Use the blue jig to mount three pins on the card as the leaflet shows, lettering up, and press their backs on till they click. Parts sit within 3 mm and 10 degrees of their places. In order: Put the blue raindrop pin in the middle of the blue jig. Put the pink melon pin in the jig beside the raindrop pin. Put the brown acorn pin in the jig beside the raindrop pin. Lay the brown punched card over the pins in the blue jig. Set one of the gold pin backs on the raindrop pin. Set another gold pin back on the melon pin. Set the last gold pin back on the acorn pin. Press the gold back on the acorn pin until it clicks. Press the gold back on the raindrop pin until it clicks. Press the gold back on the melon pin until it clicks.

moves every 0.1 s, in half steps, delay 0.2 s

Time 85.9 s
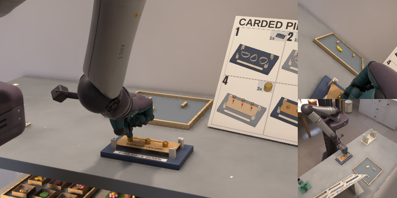C518 R491600483511593534529464589000t521544580i517550625m506544575r490540567l478539560e500489395

Ri500497499
hold
R503522501
R503514501i501496499
R503502503
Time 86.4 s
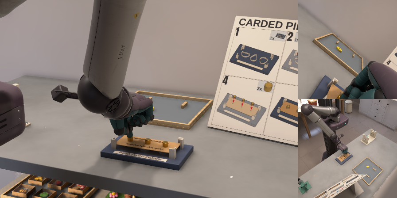C518 R491600483511593535529464589000t521544580i517550625m506544575r490540567l478539560e500490395

R503490503i501495498
R500472500
R497452497
R488434488i499504501
R479422479t500501500
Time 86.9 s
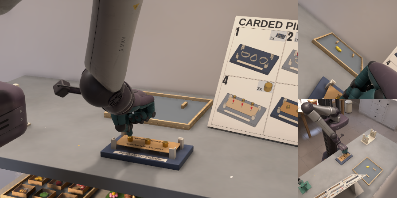C518 R491597484510594533529466589000t521543580i518544623m506544575r490540567l478539560e499486395

R465420463i499505502e424420454
R456424452i500502501e414426443
R455440450e419440445
R462456460i500501500e436456457
R475476474e459476473
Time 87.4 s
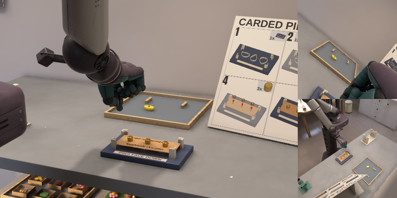C518 R485580477511594533529466589000t521544580i517547624m506544575r490540567l478539560e484469388

R488488488e480490485
Re495498494
Ri500502501
hold
hold
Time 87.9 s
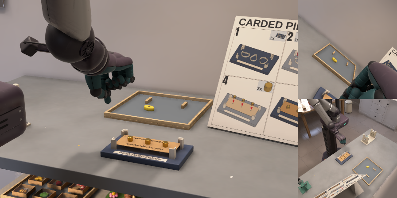C518 R481576473511594533529466589000t521544580i518546624m506544575r490540567l478539560e475463382

hold
Ri499501500
Rt499500510i498510503
Rt498490531i497530504
Rt495464543i496547502
Rt495446532i499549497l501500500
Rt497457514
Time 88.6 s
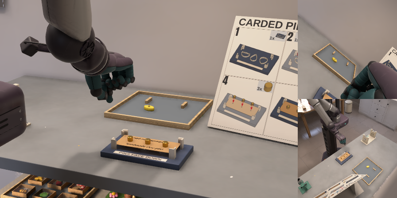C518 R481576473511594533529466589000t520544592i516556627m506544575r490540567l478539560e475463382

Rt499475500
Rt500490498
hold
hold
hold
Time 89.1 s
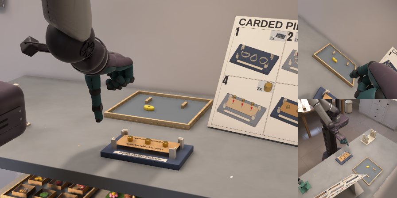C518 R481576473511594533529466589070t516490624i515605624m506544575r490540567l478539560e475463382

hold
hold
hold
hold
hold
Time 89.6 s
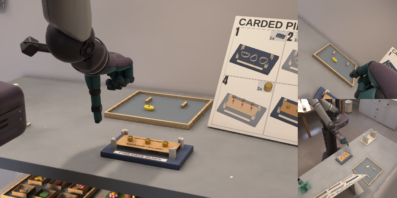C518 R481576473511594533529466589072t516487623i515605624m506544575r490540567l478539560e475463382

hold
hold
hold
hold
hold
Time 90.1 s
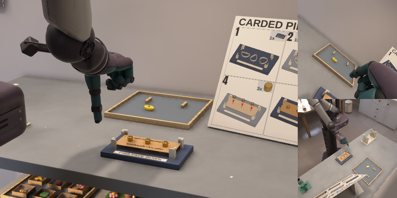C518 R481576473511594533529466589072t516487623i515605624m506544575r490540567l478539560e475463382

done
